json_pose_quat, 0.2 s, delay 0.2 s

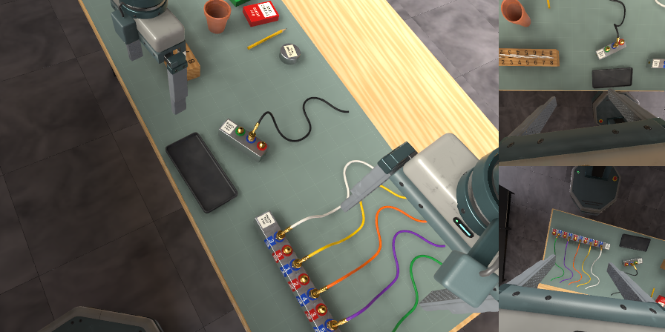R 604 -59 319, 0 0 -100, 0 100 0, 128. L 538 385 174, -1 -2 -100, 4 -100 2, 128. Camera 375 1 731, 33 26 -91, 80 -58 13
{"right": {"position": [0.604, -0.059, 0.319], "rotation": [0.001, 0.000, -1.000, 0.001], "gripper": 0.128}, "left": {"position": [0.538, 0.385, 0.174], "rotation": [0.009, 1.000, 0.021, -0.004], "gripper": 0.128}}

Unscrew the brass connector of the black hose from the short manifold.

{"right": {"position": [0.604, -0.058, 0.319], "rotation": [0.000, 0.000, -1.000, 0.000]}, "left": {"position": [0.541, 0.381, 0.178], "rotation": [0.001, 1.000, 0.017, -0.002]}}
